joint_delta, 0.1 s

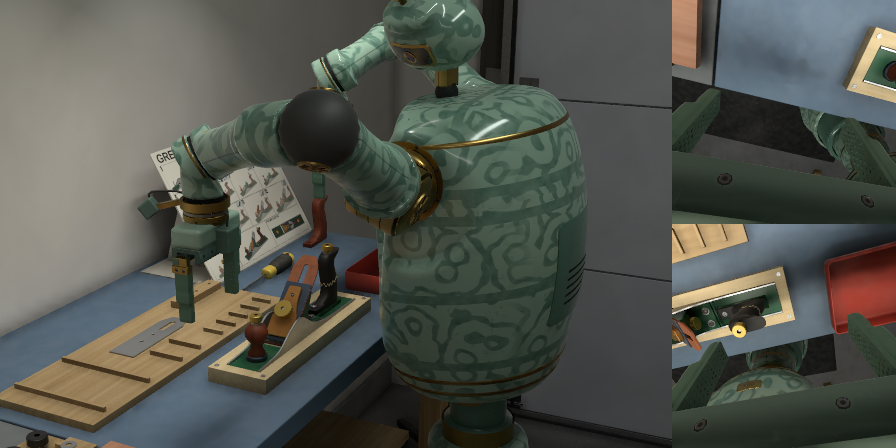R joints 132 38 -105 130 144 -95 117, 369 -129 1127, 0 -1 -100, -3 -100 1, 110. L joints 31 120 -24 139 135 -84 59, 311 388 1088, -1 -1 -100, 3 -100 1, 110. Torso joints 357. Base. Camera -441 1504 1616, 42 -86 -30, -90 -44 0

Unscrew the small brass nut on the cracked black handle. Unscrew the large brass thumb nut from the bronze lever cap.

R500500499501500500500500 L543490460493509506526500 B500500500
